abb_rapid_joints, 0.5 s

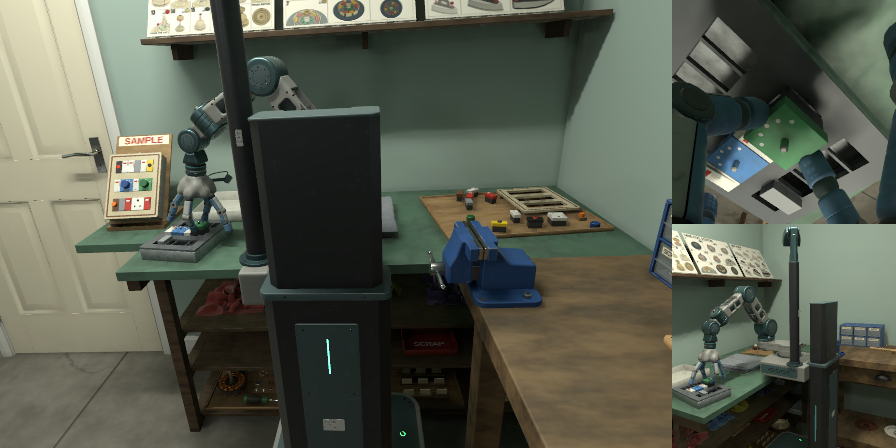R joints -4 -78 31 100 0 41 -89, 286 449 77, 1 13 -99, -99 15 1, 38, tips 0 -28 156, 97 0 156, 0 29 156, -98 0 156. Torso joints 579. Base. Camera -894 -99 539, 92 10 -37, 8 -100 -6
MoveAbsJ [-4.3,-77.6,31.1,99.8,-0.3,41.5,-89.2], vmax, fine, tool0;
g_MoveTo 38.1;
Set_thumb [0.0,-27.7,155.8];
Set_index [97.1,0.0,155.9];
Set_middle [0.0,29.4,156.4];
Set_ring [-97.7,0.0,155.6];
Set_torso [579.2];
Set_base [0.0,0.0,0.0];

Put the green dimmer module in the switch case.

MoveAbsJ [-4.3,-77.6,33.4,100.3,-0.3,38.6,-89.2], vmax, fine, tool0;
g_MoveTo 23.6;
Set_thumb [0.0,-3.0,143.1];
Set_index [97.2,0.0,155.8];
Set_middle [0.0,-9.5,133.3];
Set_ring [-97.8,0.0,155.5];
